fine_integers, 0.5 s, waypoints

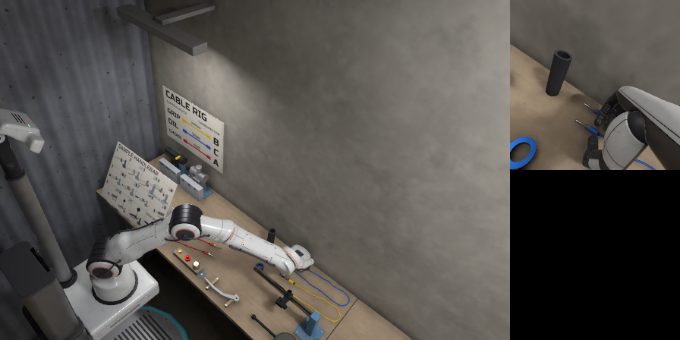R 647 -413 1, 0 8 -100, 100 5 1, 11, tips 25 43 155, 25 89 155, 9 62 106, -14 57 94, -30 55 85. Base. Camera -222 -851 1439, 58 46 -68, 67 -74 8
64710,-41331,72,-21304,-22314,-982,1111,2453,4283,15470,2488,8878,15550,902,6170,10566,-1389,5715,9414,-2995,5500,8472,0,0,0

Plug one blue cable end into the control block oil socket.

64587,-41212,-507,-21245,-22251,-873,434,2453,4783,15470,2491,8564,15644,888,6166,10508,-1394,5721,9430,-3021,5500,8483,6,13,-2
